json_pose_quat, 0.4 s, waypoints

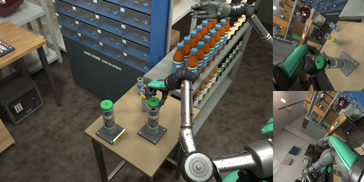R 575 -45 534, -8 99 12, 99 9 -6, 96, tips 15 -12 123, 21 106 124, 4 106 125, -13 107 122, -28 104 102. L 571 271 232, 7 32 -95, -99 11 -3, 50, tips 15 -13 125, 24 -77 126, 7 -78 126, -10 -43 56, -22 -42 51. Camera 102 839 996, 51 -51 -69, -71 -70 -2
{"right": {"position": [0.575, -0.045, 0.534], "rotation": [0.564, -0.464, -0.474, -0.491], "gripper": 0.096, "thumb": [0.015, -0.012, 0.123], "index": [0.021, 0.106, 0.124], "middle": [0.004, 0.106, 0.125], "ring": [-0.013, 0.107, 0.122], "little": [-0.028, 0.104, 0.102]}, "left": {"position": [0.571, 0.271, 0.232], "rotation": [0.132, -0.658, 0.735, 0.097], "gripper": 0.050, "thumb": [0.015, -0.013, 0.125], "index": [0.024, -0.077, 0.126], "middle": [0.007, -0.078, 0.126], "ring": [-0.010, -0.043, 0.056], "little": [-0.022, -0.042, 0.051]}}

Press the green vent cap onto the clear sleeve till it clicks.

{"left": {"position": [0.570, 0.271, 0.221], "rotation": [0.130, -0.659, 0.735, 0.096], "gripper": 0.035, "thumb": [0.016, -0.024, 0.123], "index": [0.024, -0.071, 0.125], "middle": [0.007, -0.072, 0.124], "little": [-0.021, -0.041, 0.052]}}
